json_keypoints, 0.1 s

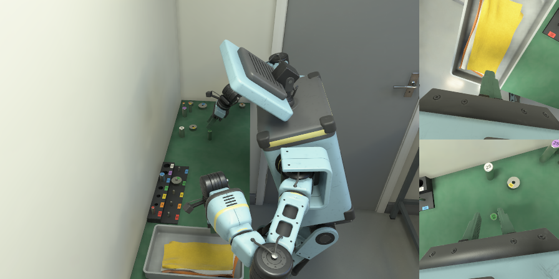R 378 -380 105, 51 0 -86, 0 -100 0, 37. L 304 309 152, 0 0 -100, 17 -99 0, 0. Base. Camera 245 1122 1148, 7 -79 -60, -100 -9 0
{"right": {"points": [316.4, -380.3, 208.0, 377.7, -351.8, 104.8, 377.5, -408.9, 104.7]}, "left": {"points": [304.1, 309.4, 272.4, 305.8, 299.4, 152.4, 302.5, 319.1, 152.4]}, "base": [0.0, 0.0, 0.000]}

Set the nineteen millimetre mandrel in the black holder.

{"right": {"points": [315.3, -385.2, 204.9, 375.7, -356.8, 101.2, 375.5, -414.0, 101.2]}, "left": {"points": [304.2, 309.4, 272.4, 305.9, 299.4, 152.4, 302.6, 319.1, 152.4]}, "base": [-0.1, 0.2, 0.000]}
